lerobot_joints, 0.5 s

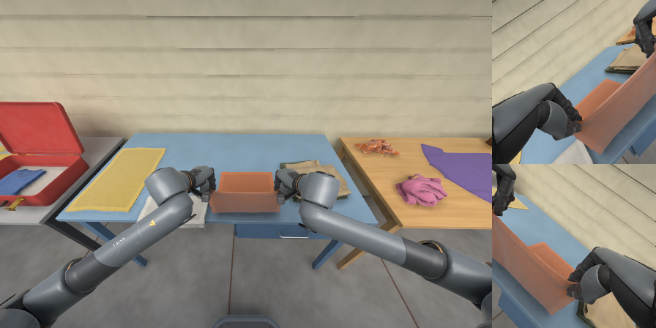R joints 21 61 -45 137 18 -67 64, 502 -118 1033, 15 11 -98, 97 19 17, 0, tips 15 36 124, 24 51 125, 6 52 126, -13 47 121. L joints 11 47 -32 136 18 -71 47, 507 125 1041, 16 -12 -98, -96 22 -18, 0, tips 15 -37 124, 24 -49 124, 6 -50 125, -13 -48 121. Torso joints 748. Base. Head 0 43. Camera 133 0 1508, 73 0 -68, 0 -100 0
{"right_j1.pos": 20.9, "right_j2.pos": 60.7, "right_j3.pos": -44.9, "right_j4.pos": 136.7, "right_j5.pos": 17.7, "right_j6.pos": -66.7, "right_j7.pos": 63.8, "right_grip.pos": 0, "right_thumb_x.pos": 14.7, "right_thumb_y.pos": 36.4, "right_thumb_z.pos": 124.1, "right_index_x.pos": 23.8, "right_index_y.pos": 50.5, "right_index_z.pos": 124.9, "right_middle_x.pos": 5.6, "right_middle_y.pos": 51.8, "right_middle_z.pos": 125.8, "right_ring_x.pos": -12.6, "right_ring_y.pos": 47.4, "right_ring_z.pos": 120.8, "left_j1.pos": 11.2, "left_j2.pos": 47.0, "left_j3.pos": -32.4, "left_j4.pos": 135.7, "left_j5.pos": 17.8, "left_j6.pos": -71.5, "left_j7.pos": 46.7, "left_grip.pos": 0, "left_thumb_x.pos": 14.7, "left_thumb_y.pos": -36.8, "left_thumb_z.pos": 124.0, "left_index_x.pos": 23.6, "left_index_y.pos": -49.1, "left_index_z.pos": 124.5, "left_middle_x.pos": 5.6, "left_middle_y.pos": -49.6, "left_middle_z.pos": 125.4, "left_ring_x.pos": -12.6, "left_ring_y.pos": -47.7, "left_ring_z.pos": 121.2, "t1.pos": 748.1, "forward.pos": 0.0, "left.pos": 0.0, "turn_left.pos": 0.0, "pan.pos": 0.0, "tilt.pos": 43.0}

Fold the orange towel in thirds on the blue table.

{"right_j1.pos": 22.7, "right_j2.pos": 62.3, "right_j3.pos": -45.2, "right_j4.pos": 138.6, "right_j5.pos": 22.7, "right_j6.pos": -70.1, "right_j7.pos": 64.2, "right_grip.pos": 0, "right_thumb_x.pos": 20.7, "right_thumb_y.pos": 68.5, "right_thumb_z.pos": 109.7, "right_index_x.pos": 21.8, "right_index_y.pos": 31.4, "right_index_z.pos": 115.7, "right_middle_x.pos": 5.6, "right_middle_y.pos": 40.5, "right_middle_z.pos": 119.6, "right_ring_x.pos": -12.2, "right_ring_y.pos": 48.1, "right_ring_z.pos": 120.8, "left_j1.pos": 12.4, "left_j2.pos": 47.1, "left_j3.pos": -32.5, "left_j4.pos": 137.1, "left_j5.pos": 21.0, "left_j6.pos": -76.1, "left_j7.pos": 47.2, "left_grip.pos": 0, "left_thumb_x.pos": 20.6, "left_thumb_y.pos": -68.1, "left_thumb_z.pos": 110.0, "left_index_x.pos": 21.9, "left_index_y.pos": -31.0, "left_index_z.pos": 116.4, "left_middle_x.pos": 5.6, "left_middle_y.pos": -39.7, "left_middle_z.pos": 120.3, "left_ring_x.pos": -13.0, "left_ring_y.pos": -47.7, "left_ring_z.pos": 121.2, "t1.pos": 746.6, "forward.pos": 0.0, "left.pos": 0.0, "turn_left.pos": 0.0, "pan.pos": 0.0, "tilt.pos": 43.0}
